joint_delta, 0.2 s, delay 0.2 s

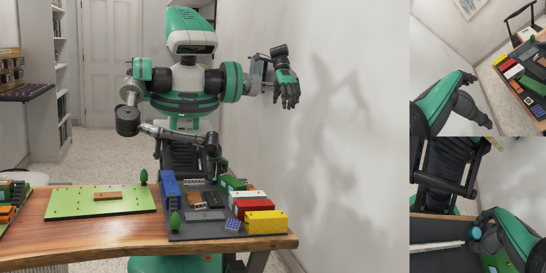R joints 70 13 -91 89 100 -74 -80, 298 90 787, 0 -1 -100, -87 49 0, 39, tips 15 20 125, 24 74 125, 6 74 125, -9 40 66, -21 40 60. L joints -37 80 80 136 89 -90 36, 360 328 1125, 0 -1 -100, -100 1 0, 96, tips 15 12 123, 21 -106 124, 4 -106 125, -13 -107 122, -28 -104 102. Torso joints 250. Base. Camera 1654 -231 1336, -95 19 -25, 19 98 5

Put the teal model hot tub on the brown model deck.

R500500500500500500500485t500508500i500492500m501491500r500500500l500500500 B500500500
